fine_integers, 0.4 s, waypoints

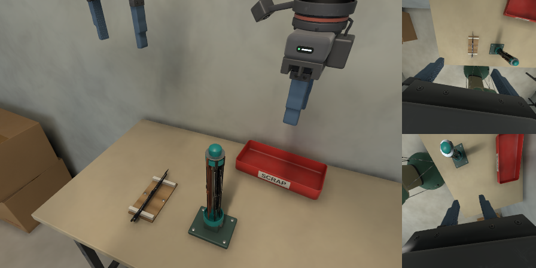R 643 -62 1130, 0 0 -100, 100 5 0, 46. L 617 304 1196, 0 0 -100, 0 -100 0, 110. Camera 295 -122 1322, 65 46 -60, 57 -82 -2
64343,-6200,113044,-21683,-22728,71,4586,61729,30356,119647,31400,9,-34,11000

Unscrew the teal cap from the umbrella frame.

63035,-2430,111632,-28940,-12203,58,4586,61725,30379,119639,31406,8,-19,11000
